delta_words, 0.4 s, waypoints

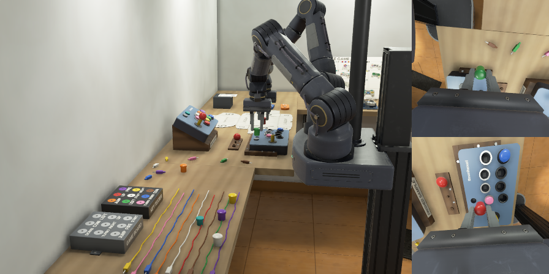R 251 502 2048, 0 100 0, 98 0 -20, 26. L 203 500 1861, -1 100 0, -98 -1 20, 26. Base. Camera 640, 0 28 96, 100 2 0

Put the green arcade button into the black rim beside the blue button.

R left 6 down 1 near 1 tipaway 0 close 26 L left 7 down 2 near 1 ccw 1 close 26 B487484500
